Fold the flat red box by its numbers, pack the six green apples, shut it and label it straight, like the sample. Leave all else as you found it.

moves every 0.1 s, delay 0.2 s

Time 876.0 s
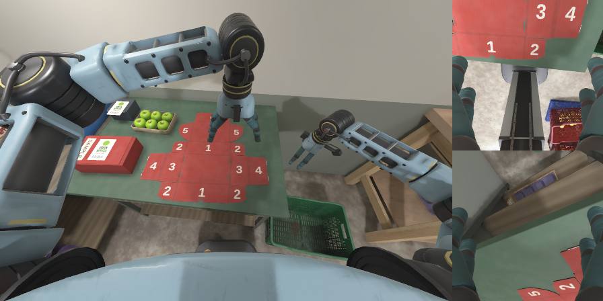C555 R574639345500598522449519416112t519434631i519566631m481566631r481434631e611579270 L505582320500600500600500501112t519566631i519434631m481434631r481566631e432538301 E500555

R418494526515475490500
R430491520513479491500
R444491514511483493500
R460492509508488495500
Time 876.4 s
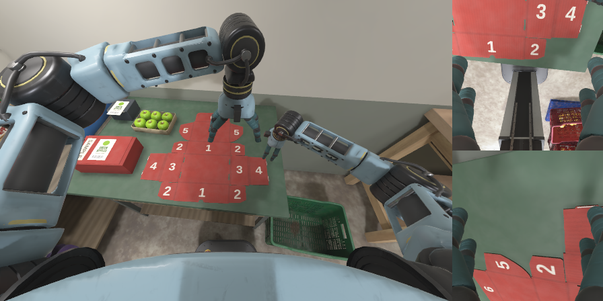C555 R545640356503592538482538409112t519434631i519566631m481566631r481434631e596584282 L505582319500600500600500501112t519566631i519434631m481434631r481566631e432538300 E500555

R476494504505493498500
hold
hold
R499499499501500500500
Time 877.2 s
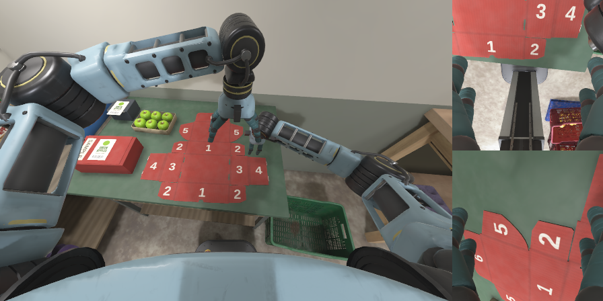C555 R532637360502588547496547412112t519434631i519566631m481566631r481434631e590585286 L505582319500600500600500501112t519566631i519434631m481434631r481566631e432538301 E500555

R499503499t500504500i500496500m500496500r500504500 L470522514505485499500t500496500i500505500m500505500r500495500
R499503499t500508502i500487503m500488503r500513503 L467523515505484499500t500492502i500513503m500513503r500487503
R500503499t500519503i500470503m500470503r500530503 L467524515505484498500t500481503i500530503m500530503r500471503
R500503499t500502499i500499499m500499499r500501499 L468524515505484498500t500497499i500501499m500501499r500499499
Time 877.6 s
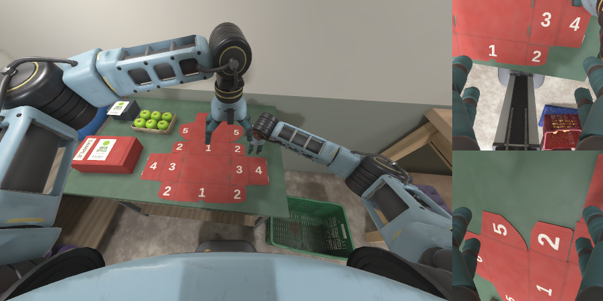C555 R532638360502588547496547412104t519439632i519560632m481560632r481440632e590586286 L499587323501600504599499513104t519561632i519440632m481440632r481559632e424540299 E500555

R500502499t500498498i500504497m500505497r500496497 L468524515505484498500i500496497m500496497r500504497
R500502499t500495497i500511496m500511496r500489496 L468524515505483499500t500505497i500490496m500490496r500510496
R500503499t500501498i500504497m500504497r500496497 L468524515505483498500t500499499
R500503499i500499499m500499499r500501499 L468524515505483498500t500496500i500504500m500504500r500496500
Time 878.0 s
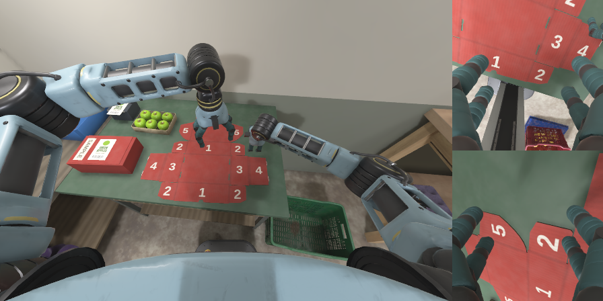C555 R532639360502588547496547412092t519444632i519552633m481553633r481448633e590586285 L488595329502600510595495531091t519555632i519448633m481448633r481552633e414544297 E500555

R500503499t500504500i500497500m500497500r500503500 L468524515505484498500t500483501i500525501m500525501r500475501
R500503499t500505500i500496500m500496500r500504500 L468523516506484498500t500496500i500504500m500504500r500496500
R500503498t500505500i500496500m500496500r500504500 L469524515506484497500t500498499i500501499m500501499r500499499
R500503498t500505500i500496500m500496500r500504500 L469523515505484497500t500496499i500504498m500504498r500496498
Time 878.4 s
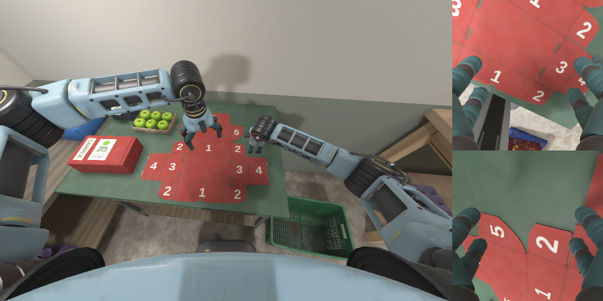C555 R532640360502588547496547412089t519448631i519553631m481553631r481447631e590586285 L477604335502599516587491549073t519546632i519457633m481457633r481543633e406548293 E500555

R500503498t500504500i500496500m500496500r500504500 L469524515505484496500t500499500i500499499m500499499r500501499
R500503499t500505500i500496500m500496500r500504500 L468524515505484496500t500492500i500512499m500512499r500487499
R499503499i500496500m500496500r500504500 L468524515506484496500t500499500i500501500m500501500r500499500
R499503499t500505500i500496500m500496500r500504500 L468523516506484496500t500497500i500502500m500502500r500499500
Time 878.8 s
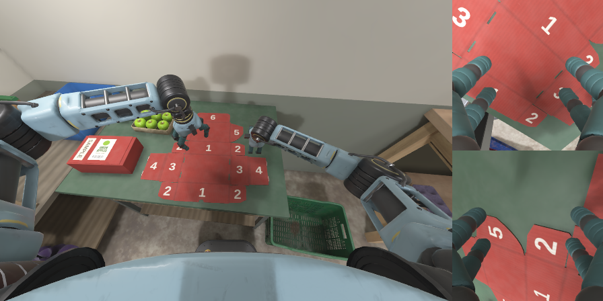C555 R532642360502588547496547412079t519454631i519548631m481549631r481452631e589587285 L466612340502598522575484564070t519544631i519458631m481458631r481542631e399553288 E500555

R500503499i500495500m500496500r500505500 L468524516505484496500
R501503499t500505500m500496500 L468524515505484496500t500496500i500502500m500502500r500499500
R501503499t500504500i500495500m500496500r500505500 L469524515505485495500t500492500i500513499m500513499r500487499
R501503499t500505500i500495500m500495500r500505500 L469524515506485495500t500496500i500504500m500504500r500495500e490508489
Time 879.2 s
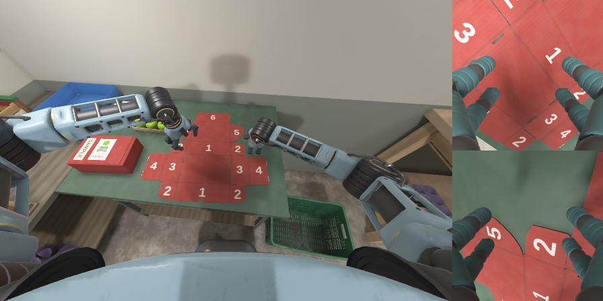C555 R532643360502588547496547412069t519459631i519544631m481545631r481456631e589587285 L455621346502596528561476576064t519541631i519461631m481461631r481540631e394556283 E500555

R500503499t500504500i500495500m500495500r500505500 L469524515506485495500t500494499i500508499m500508499r500492499e491506490
R500503499t500505500i500495500m500495500r500505500 L469523515505484494500t500485497i500520496m500520496r500480496
R500503499i500495500m500495500r500505500 L469523515505485494500t500497499i500505499m500505499r500495499
R500502499t500505500i500495500m500495500r500505500 L468523516505485494500t500491499i500514497m500514497r500486497
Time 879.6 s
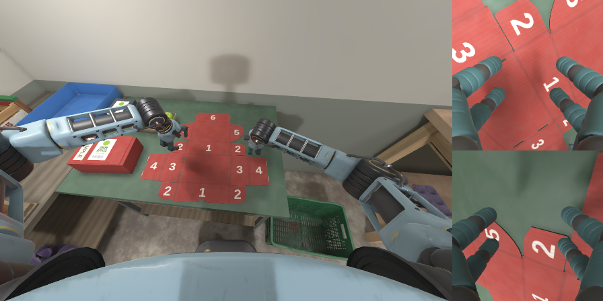C555 R532644360502588547496547412059t519464631i519539631m481540631r481461631e589588285 L445629352502594534545468584049t519534631i519469631m481469631r481532631e391559280 E500555

R501503499t500504500i500495500m500495500r500505500 L468524515505485494500t500503502i500492502m500492502r500507502
R501503499t500505500i500495500m500495500r500505500 L469524515506485494500t500502501i500496502m500496502r500504502
R501503499t500504500i500495500m500495500r500505500 L469524515506485493500t500501501i500494502m500494502
R500503498t500505500i500495500m500495500r500505500 L469523515506485494500i500500501m500500501r500500501
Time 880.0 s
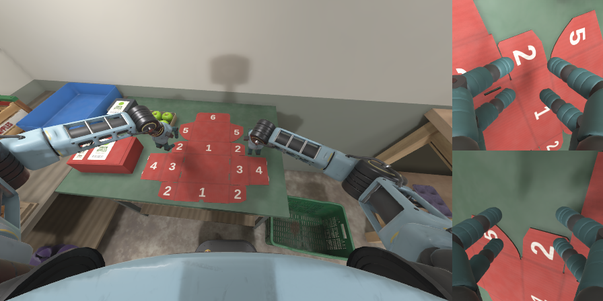C555 R532645360502588547496547412048t519469631i519534631m481535631r481466631e589588285 L434637358503592540526461588033t519527631i519478630m481478630r481522630e389562277 E500555

R500503498i500495500m500495500r500505500 L473520513505487494500t500493499i500509498m500509498r500491498
R500503499i500495500m500495500r500505500 L478516510504489496500t500498500i500501500m500501500r500499500
R501502499t500502500i500495499m500495499r500505499 L487509506502493497500t500499500
Rt500510497i500485496m500485496r500515496 L494504502
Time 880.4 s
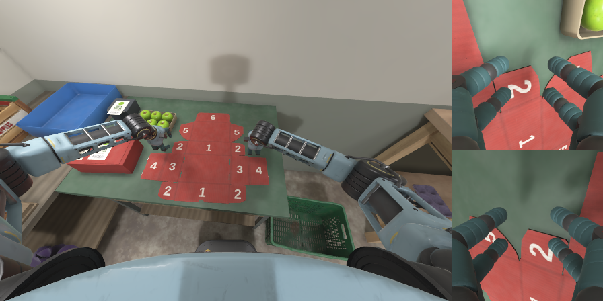C555 R532646360502588547496547412038t519474631i519528631m481530631r481472631e589588285 L424645363503589546509454589031t519525631i519478631m481478631r481522631e389566276 E500555

Rt500501500i500499500m500499500r500501500
Rt500498501m500500501
hold
hold
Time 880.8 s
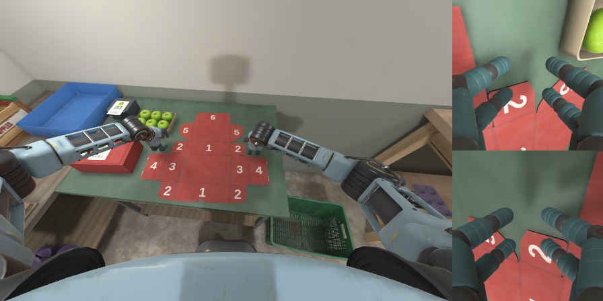C555 R532647360502588547496547412025t519479630i519520630m481522630r481480630e589588284 L421647364502588547504453588033t519525631i519476631m481476631r481524631e389567276 E500555

Ri500501500m500501500r500499500
hold
R501499498 L502499498
hold
hold
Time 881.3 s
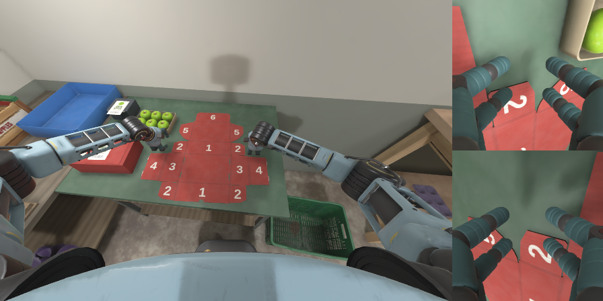C555 R532647360502588547496547412034t519475632i519525631m481525631r481475631e589588284 L421647364502588547504453588033t519525631i519476631m481476631r481525631e389567276 E500555

hold
R500510498 L501509498
R500519498500499500500 L501519497
R499522497 L501522496
R499517497 L502517496
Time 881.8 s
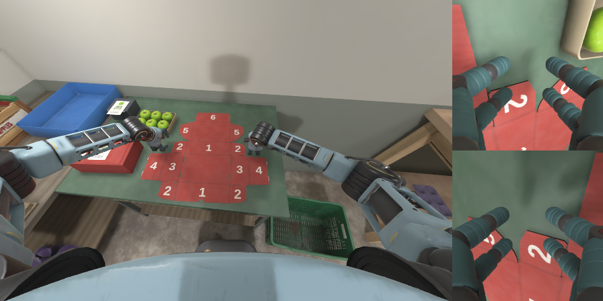C555 R532648359502588547496547412034t519475632i519525631m481525631r481475631e588589284 L422648364502588547504453588033t519525631i519476631m481476631r481525631e390568276 E500555

R497510495 L504510494
R497504492 L506504491
R501502490 L510501490
R509501489 L515501490i500498500m500498500
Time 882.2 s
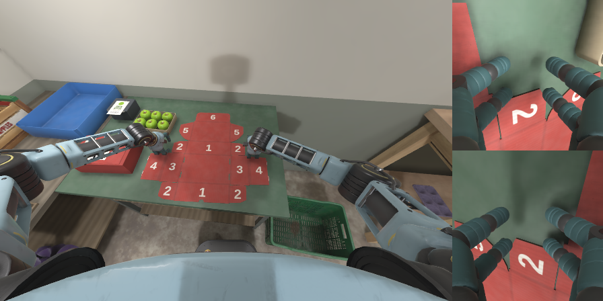C555 R531654359502588547497547412032t519475632i519523631m481523631r481475631e587591283 L422654363502588547504453588032t519525631i519477631m481476631r481525631e390570276 E500555

R517501488i500503501m500504501 L520501489i500497501m500497501
R524501487i500504501 L526500488i500496501m500496501
R529501486m500505501 L530500486e505501505
R533501485500501500500i500505501m500505501 L532500485i500495501m500495501
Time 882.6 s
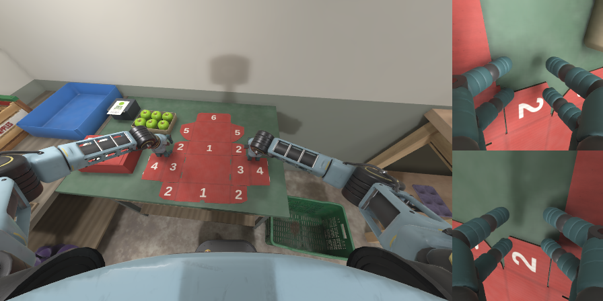C555 R534654355502588547497547412032t519475632i519523630m481522630r481475631e592591281 L427654360502588547504453588031t519525631i519477630m481478630r481525631e391570276 E500555

R534501484m500506501 L533501485
R534501484i500505501 L534501485i500495501m500495501
R532502485i500505501 L533501486i500495501m500495501
R530502486i500506501m500506501 L531501487m500494501
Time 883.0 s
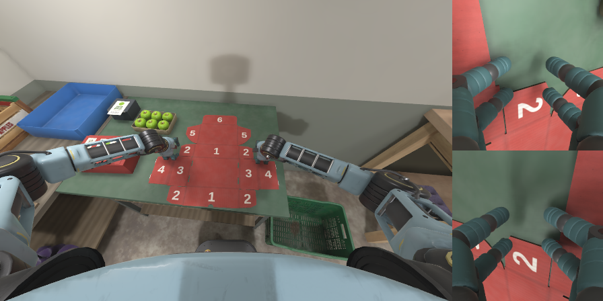C555 R544654351502588547496547412033t519475632i519524631m481524631r481475631e601589275 L437654355502588547504453588032t519525631i519476631m481477631r481525631e392571278 E500555

R526502488 L527501489i500494501
R522502490 L522501490500501500500m500494501
R515502493 L515501493m500494501
R509499497500501500500i500506502 L508499497
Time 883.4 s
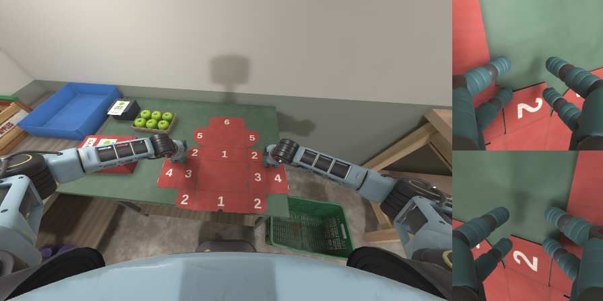C555 R553654347502588547496547412033t519475632i519524631m481524631r481475631e607586270 L447654352502588547504453588033t519525631i519476631m481476631r481525631e395573280 E500555

R507485503499503503500m500506502 L505484504501501499500
R506470509499507507500i500506502 L507469511502503499500i500498501m500498501r500499500
R503470515497516517500i500501500m500500501 L523469520504509498500t500496499i500508498m500508498r500493498e508489512
R500480517496525526500i500497499m500497499 L542480526505516497500t500490497i500518495m500519495r500484495e520495520
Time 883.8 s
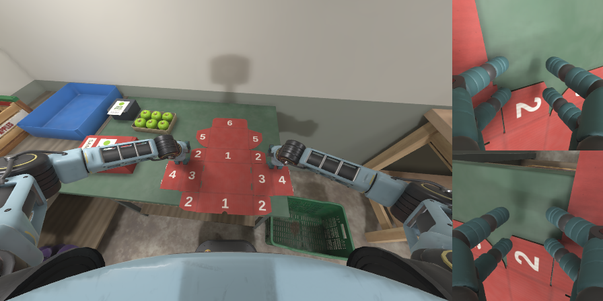C555 R556652346501589546493546412037t519475632i519528632m481528632r481475631e610584269 L449652351503588547505453588037t519525631i519472631m481472632r481525631e394572280 E500555

R497492518494532532500m500496499 L556492530507520496500t500483494i500529489m500529489r500474490e531502525
R496498519492534534500t500501500i500496499m500496499 L561497532508521496500t500499500i500502500m500502500r500499500
R496499519490535535500 L563498532509522496500t500506503i500491503m500491503r500510504
R496499519489535535500 L563498531510522496500t500509504i500486505m500486505
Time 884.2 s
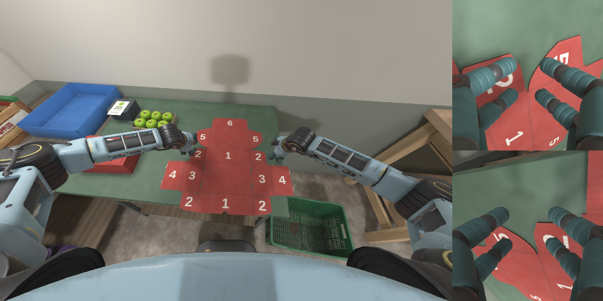C555 R556646352488589543456534417036t519475632i519527632m481527632r481475631e609584269 L463645361514585551518448583006t519513627i519491626m481491626r481508626e403572287 E500555

R496499518487535534500 L563498531511521496500i500492503m500492503r500509503
R495499518485534533500 L562498530512520496500t500500501i500498501m500498501r500503501
R495499519483533532500 L555499527511518496500
R495499519481532532500r500501500 L545499522509515497500t500499500
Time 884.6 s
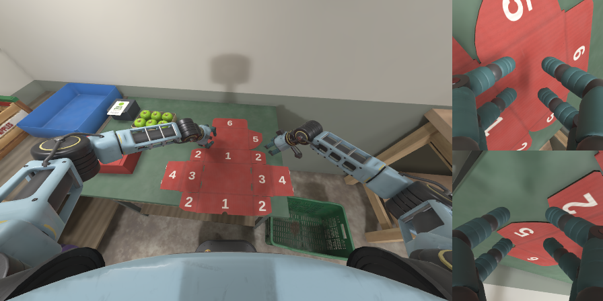C555 R554646358469587539419497442033t519476631i519525631m481525631r481475631e606587270 L485645372531579553535438570026t519521631i519479631m481479631r481520631e418575294 E500555

R495500519478531532500 L528499514507509498500
R494500518476530531500 L514498506
R493499518475530530500 L504499501
R493499517476528528500
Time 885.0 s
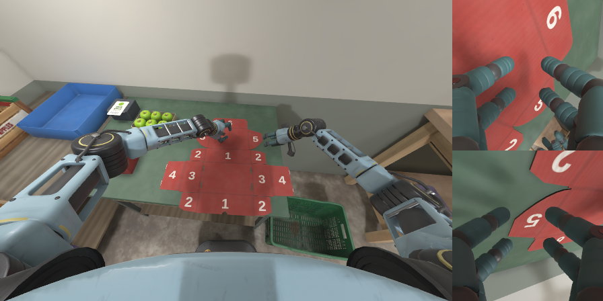C555 R552646365451580534413455481033t519476631i519525631m481525631r481476631e599591274 L499645379542573555544431558025t519520631i519479631m481479631r481521631e428576296 E500555

R495500513480522523500
R497499509485516517500
R498500504
R499499501497504504500
